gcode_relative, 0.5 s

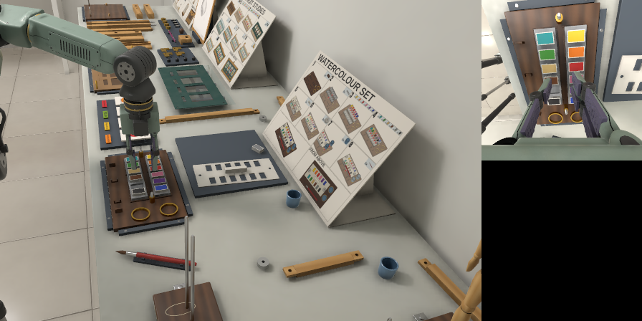R 538 142 71, 0 0 -100, 100 -9 0, 36. Base. Camera 460 -692 667, 30 76 -58, 94 -32 7

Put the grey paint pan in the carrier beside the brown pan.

G91 G1 X129.0 Y24.5 Z2.5 A0.1 B0.2 C-21.9 S35.5
